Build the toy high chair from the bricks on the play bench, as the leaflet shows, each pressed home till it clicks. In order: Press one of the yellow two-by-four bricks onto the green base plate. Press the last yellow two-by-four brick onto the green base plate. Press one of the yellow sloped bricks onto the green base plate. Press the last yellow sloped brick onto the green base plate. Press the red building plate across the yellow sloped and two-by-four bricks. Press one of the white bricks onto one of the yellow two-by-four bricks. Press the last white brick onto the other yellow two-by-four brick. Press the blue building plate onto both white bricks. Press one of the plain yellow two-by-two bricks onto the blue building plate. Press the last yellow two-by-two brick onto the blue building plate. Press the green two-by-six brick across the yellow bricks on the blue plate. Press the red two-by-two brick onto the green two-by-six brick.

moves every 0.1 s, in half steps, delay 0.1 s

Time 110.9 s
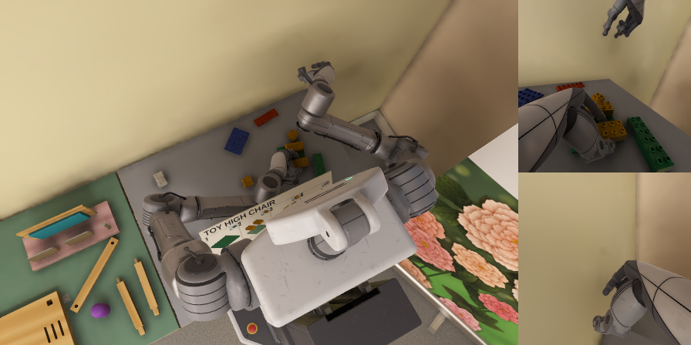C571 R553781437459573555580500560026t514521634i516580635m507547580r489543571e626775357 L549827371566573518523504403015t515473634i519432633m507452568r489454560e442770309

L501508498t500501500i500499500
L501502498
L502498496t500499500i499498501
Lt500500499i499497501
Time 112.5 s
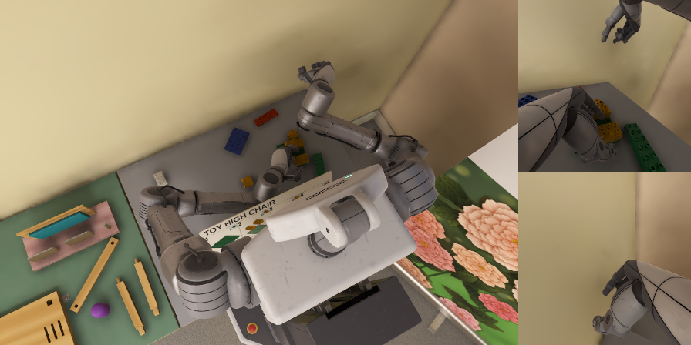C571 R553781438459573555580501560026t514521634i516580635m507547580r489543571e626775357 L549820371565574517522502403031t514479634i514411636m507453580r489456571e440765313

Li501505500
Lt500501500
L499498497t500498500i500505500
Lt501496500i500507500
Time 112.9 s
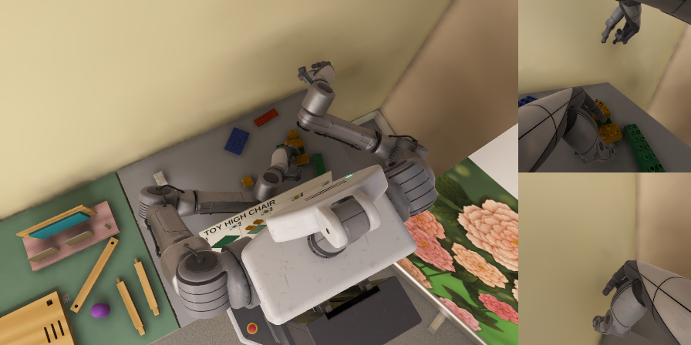C571 R553781437459573555580501560026t514521634i516580635m507547580r489543571e626775357 L549820371565574517522502403028t514479634i516419636m507453580r489456571e440765313

Li500507500
Lt501496500i500507499
Lt501496500i500507499
Lt501496500i500506500
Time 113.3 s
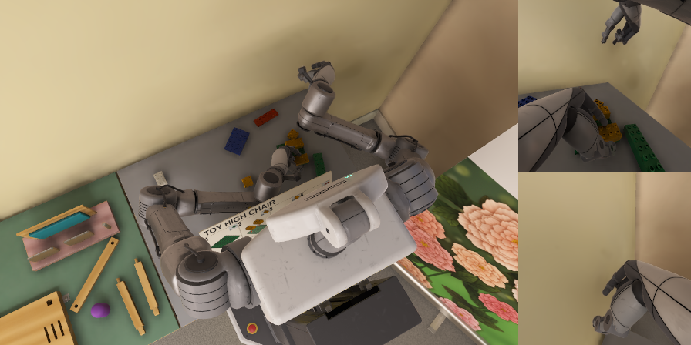C571 R553781437459573555580501560026t514521634i516580635m507547580r489543571e626775357 L549820371565574517522502403018t514475634i516427635m507453580r489456571e440765313

Lt501496500i500504500
Lt500496500i500505500
Lt501496500i501505500
Lt501496500i501505500
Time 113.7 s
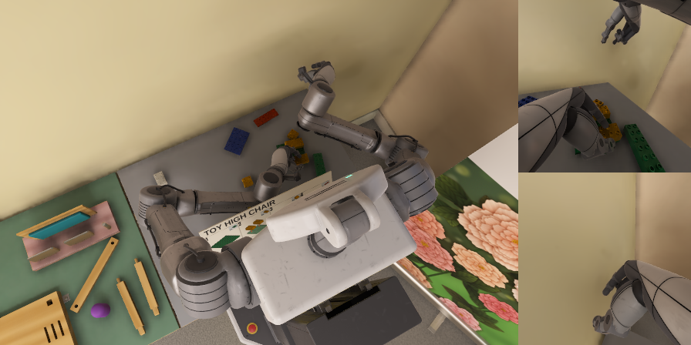C571 R553781437459573555580501560026t514521634i516580635m507547580r489543571e626775357 L549820371565574517522502403010t515470634i517434636m507453580r489456571e440765313

Lt501496500i501505500
Lt501496500i500505500
Lt501496500i500505500
Lt500496500i500505500
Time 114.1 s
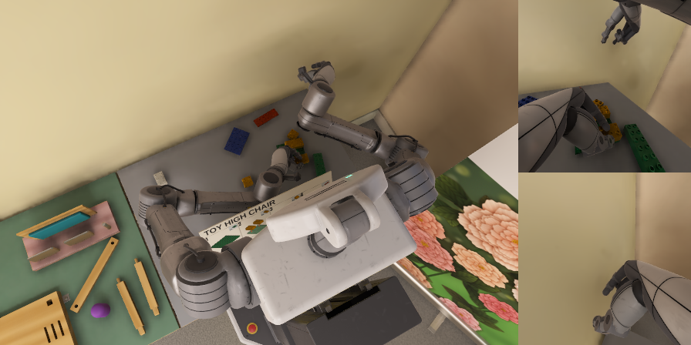C571 R553781437459573555580501560026t514521634i516580635m507547580r489543571e626775357 L549820371565574517522502403002t516465634i518440636m507453580r489456571e440765313

Lt501496500i501504500
Lt501496500
Lt501496500
Lt501496500i500501500
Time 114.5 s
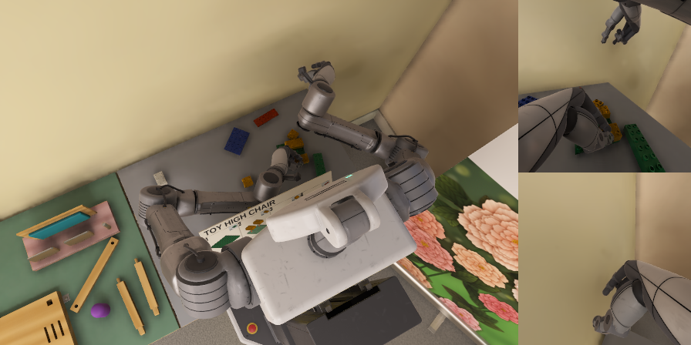C571 R553781437459573555580501560026t514521634i516580635m507547580r489543571e626775357 L549820371565574517522502403000t517460634i518444636m507453580r489456571e440765313

Lt501496500
L499498497
Lt501491497i502511496m500500499r500500499
L497498496t500496498i500506498m500500496r500500497
Li500505498r500500497
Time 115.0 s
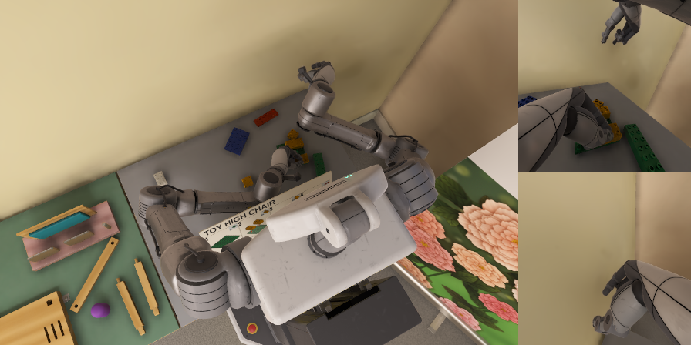C571 R553781437459573555580501560026t514521634i516580635m507547580r489543571e626775357 L549820371565574517522502403000t517457634i519445636m507453580r489456570e440765313

Lt500496499m500500497r500500497
L499498497t500496499m500500497r500499497
Li501504499m500500497
L500496496
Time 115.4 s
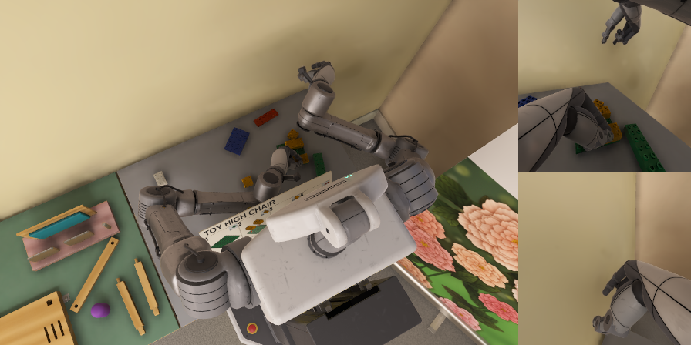C571 R553781437459573555580501560026t514521634i516580635m507547580r489543571e626775357 L549820371565574517522502403000t517458634i518445635m507453575r489456566e440765313

hold
Lt501497499
hold
L499502497
L499506497
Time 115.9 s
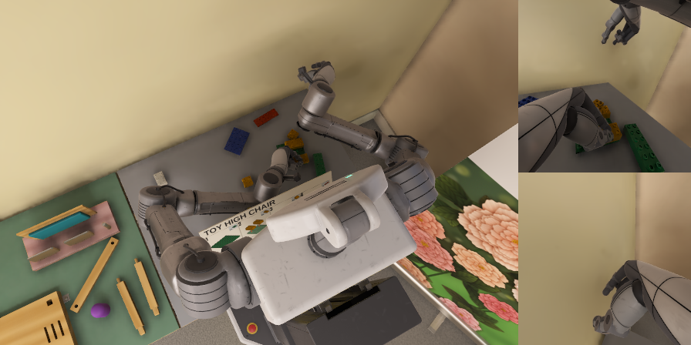C571 R553781437459573555580501560026t514521634i516580635m507547580r489543571e626775357 L549820370565574517522502403000t517458634i518445636m507453574r489455566e440765313

L499508497
L499510497
L499510497
L499510497
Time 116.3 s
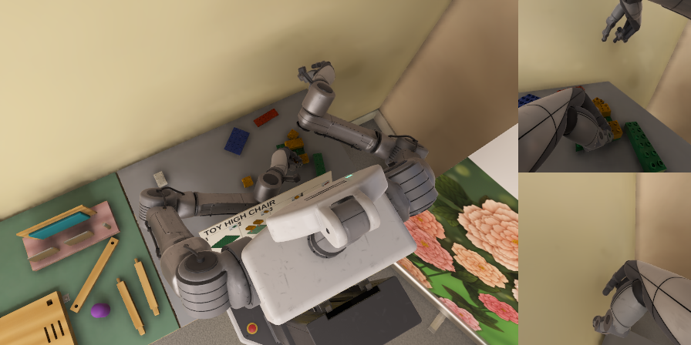C571 R553781437459573555580501560026t514521634i516580635m507547580r489543571e626775357 L549822370565574517522502403000t517458634i519445635m507453574r489455566e440766312

L497512496i500503499
L497516496
Li500502499
L499516497t501497498
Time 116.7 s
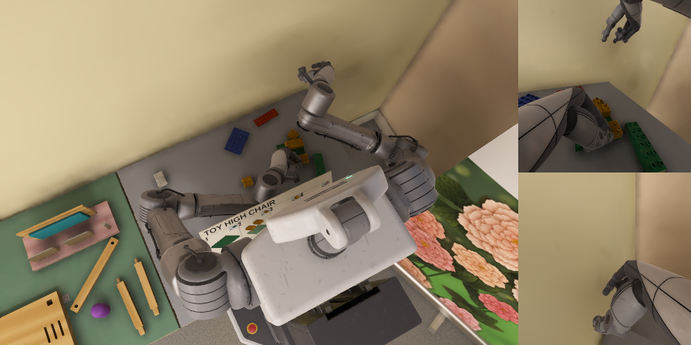C571 R553781437459573555580500560026t514521634i516580635m507547580r489543571e626775357 L549822370566574517522503403000t517459634i519446635m507453574r489455566e441767311

Le504502502
hold
hold
L498520495
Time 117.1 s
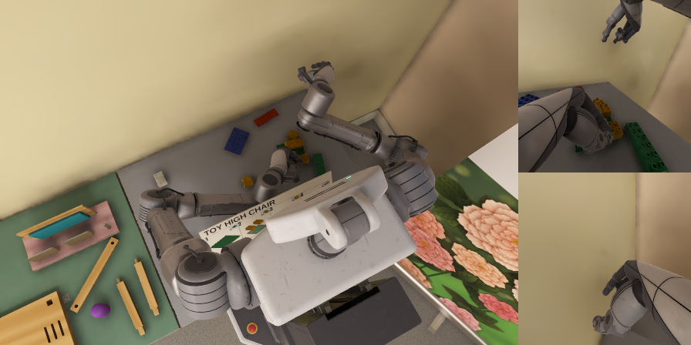C571 R553781437459573555580500560026t514521634i516580635m507547580r489543571e626775357 L549822371566574517522503403000t517459634i519447635m507453574r489455566e441767311

L498522495
L498524495
Lt502490497i501507497
L501522494t503483494i502515493
